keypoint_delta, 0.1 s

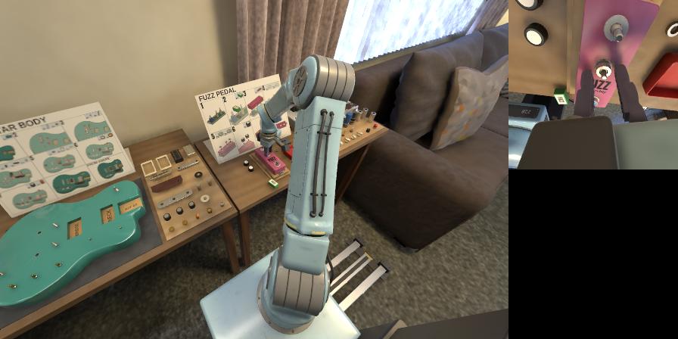R 55 578 635, 0 100 -1, 55 1 83, 23. Camera 1447, 0 73 68, 100 0 0

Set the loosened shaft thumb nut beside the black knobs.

R497500505483500516513500483
